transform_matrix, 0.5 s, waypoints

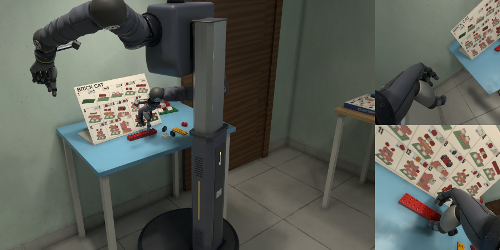R 300 -50 53, 0 -1 -100, 95 -31 0, 49, tips 15 15 125, 24 78 125, 7 79 126, -10 41 66, -21 39 60. L 292 449 373, 0 0 -100, -94 34 0, 31, tips 15 -15 124, 15 -78 125, 6 -43 74, -10 -40 66, -21 -40 59. Base. Camera -778 1125 722, 52 -76 -39, -82 -57 -1
right matrix: 0.309 0.951 0.001 0.300 0.951 -0.309 -0.007 -0.050 -0.006 0.004 -1.000 0.053; gripper: 0.049; thumb: 0.015 0.015 0.125; index: 0.024 0.078 0.125; middle: 0.007 0.079 0.126; ring: -0.010 0.041 0.066; little: -0.021 0.039 0.060
left matrix: -0.342 -0.940 0.002 0.292 -0.940 0.342 0.000 0.449 -0.001 -0.002 -1.000 0.373; gripper: 0.031; thumb: 0.015 -0.015 0.124; index: 0.015 -0.078 0.125; middle: 0.006 -0.043 0.074; ring: -0.010 -0.040 0.066; little: -0.021 -0.040 0.059
base: 0.000 0.000 0.000

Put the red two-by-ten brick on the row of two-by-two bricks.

right matrix: 0.308 0.951 -0.001 0.300 0.951 -0.308 -0.001 -0.044 -0.002 -0.001 -1.000 0.051; index: 0.024 0.079 0.125; little: -0.021 0.040 0.059
left matrix: -0.342 -0.940 0.002 0.291 -0.940 0.342 0.000 0.449 -0.001 -0.002 -1.000 0.373
